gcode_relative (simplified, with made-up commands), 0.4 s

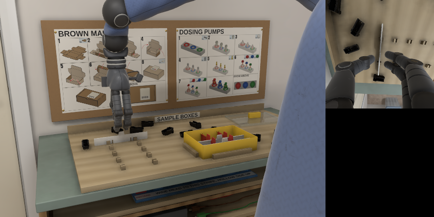R 778 165 82, -1 0 -100, -100 6 1, 25, tips 0 -25 177, 15 23 178, -15 23 178. Base. Camera -125 426 364, 88 -41 -25, -42 -91 -1

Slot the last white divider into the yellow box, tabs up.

G91 G1 X-0.6 Y-2.0 Z-7.5 A0.0 B0.0 C-0.3 S17.9
M100 (thumb) 0.0 4.8 0.2
M100 (index) 0.0 -3.9 -0.1
M100 (middle) 0.0 -3.7 0.3
